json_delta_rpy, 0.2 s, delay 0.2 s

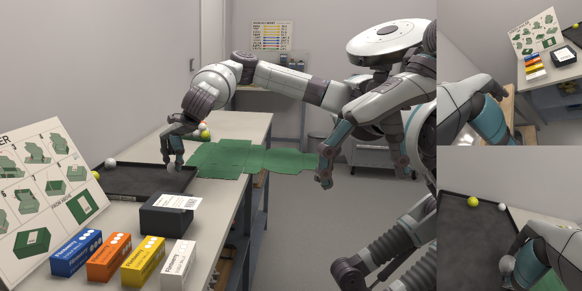R 795 -165 75, 1 0 -100, 49 -87 0, 21, tips 21 29 153, 22 86 155, 9 54 84. L 518 522 277, 0 0 -100, -100 0 0, 119, tips 21 14 152, 30 -130 154, 6 -130 154. Base. Camera 862 1070 494, -17 -95 -28, -98 18 1

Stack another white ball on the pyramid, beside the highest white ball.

{"right": {"position": {"x": -10.1, "y": -46.2, "z": 10.0}, "rotation": {"roll": 0.1, "pitch": -0.3, "yaw": 1.5}, "grip": 0.05, "middle": {"middle_x": 0.0, "middle_y": 0.6, "middle_z": -1.1}}}
